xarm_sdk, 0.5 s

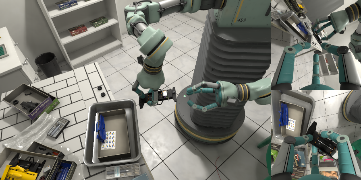R 525 -438 950, -3 -13 -99, -5 99 -13, 32, tips 0 -18 142, 26 9 145, -25 9 145. L 515 -278 963, 4 -99 -15, -2 -15 99, 36, tips 0 26 146, 23 -13 146, -23 -13 146. Camera 948 -372 1468, -65 -17 -74, -16 98 -8
right.set_servo_cartesian([525.3, -437.5, 950.4, -172.5, -1.8, -177.6])
right.set_gripper_position(191)
right.move_thumb(0.0, -17.7, 142.5)
right.move_index(25.6, 9.2, 145.1)
right.move_middle(-25.3, 9.3, 145.3)
left.set_servo_cartesian([515.0, -278.0, 963.4, 98.7, -1.4, 2.2])
left.set_gripper_position(214)
left.move_thumb(0.0, 25.7, 146.5)
left.move_index(22.6, -12.8, 146.3)
left.move_middle(-22.6, -12.7, 146.1)

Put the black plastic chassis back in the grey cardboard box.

right.set_servo_cartesian([549.9, -475.4, 949.7, -172.4, 1.2, -155.6])
right.set_gripper_position(101)
right.move_thumb(0.0, -17.2, 141.5)
right.move_index(10.5, 5.7, 139.3)
right.move_middle(-9.4, 5.8, 139.4)
left.set_servo_cartesian([513.8, -259.8, 965.8, 98.7, -1.3, 2.1])
left.set_gripper_position(213)
left.move_thumb(0.0, 25.9, 147.1)
left.move_index(22.5, -12.9, 146.3)
left.move_middle(-22.5, -12.6, 146.2)
